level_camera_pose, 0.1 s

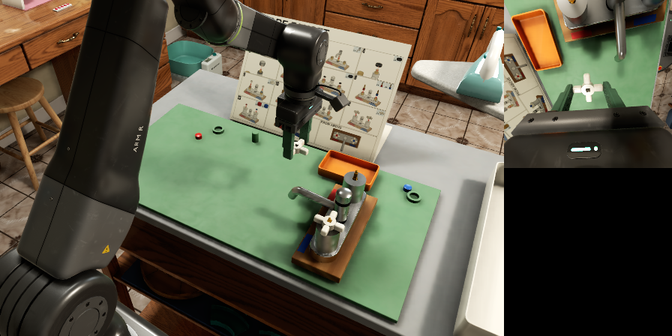R 95 575 727, 0 100 0, -57 0 -82, 57. Base. Camera 715, 0 66 75, 100 0 0
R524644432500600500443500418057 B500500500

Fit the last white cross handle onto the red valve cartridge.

R535641426501600499445500416047
